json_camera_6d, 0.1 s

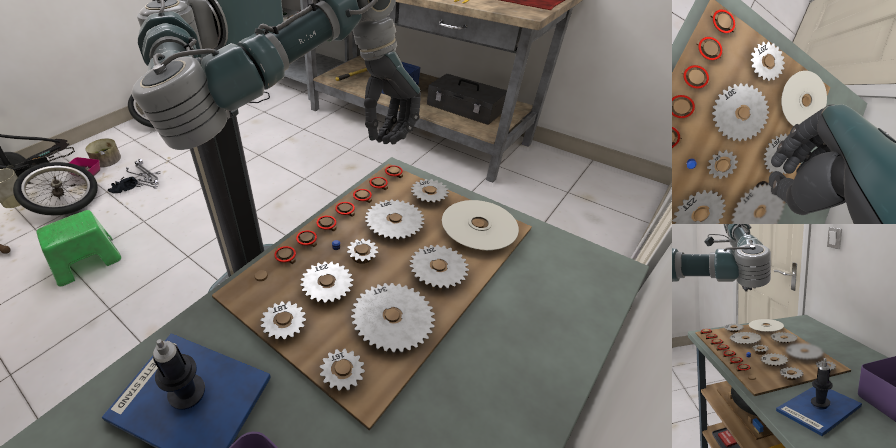R 75 -160 778, -23 95 21, 79 5 61, 5, tips 15 38 123, 21 57 124, 4 59 124, -12 61 122, -28 63 109. Base. Camera 653, -4 -74 -67
{"arm": {"position": [0.075, -0.160, 0.778], "rotation": [-0.565, -0.308, 0.766, 0.793, 0.054, 0.606], "gripper": 0.005, "thumb": [0.015, 0.038, 0.123], "index": [0.021, 0.057, 0.124], "middle": [0.004, 0.059, 0.124], "ring": [-0.012, 0.061, 0.122], "little": [-0.028, 0.063, 0.109]}, "base": [0.000, 0.000, 0.000]}

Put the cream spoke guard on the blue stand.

{"arm": {"position": [0.114, -0.154, 0.799], "rotation": [-0.684, -0.252, 0.685, 0.698, 0.047, 0.714], "gripper": 0.012, "thumb": [0.015, 0.033, 0.125], "index": [0.021, 0.060, 0.126], "middle": [0.004, 0.061, 0.125], "ring": [-0.013, 0.061, 0.122], "little": [-0.028, 0.063, 0.109]}, "base": [0.000, 0.000, 0.000]}
